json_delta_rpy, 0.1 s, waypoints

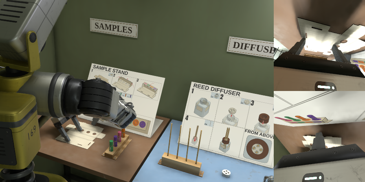R 576 -78 22, 13 39 -91, -26 -88 -41, 0. L 466 -6 17, -15 -52 -84, 96 -28 0, 90. Base. Camera -652 -402 782, 91 8 -41, 11 -99 5

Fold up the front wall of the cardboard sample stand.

{"right": {"position": {"x": -8.7, "y": 3.8, "z": 9.0}, "rotation": {"roll": 0.2, "pitch": 0.9, "yaw": -0.3}}, "left": {"position": {"x": -0.1, "y": 1.4, "z": -12.9}, "rotation": {"roll": 0.9, "pitch": -0.4, "yaw": -0.5}}, "base": {"forward": 0.3, "left": 0.0, "turn_left": 0.0}}
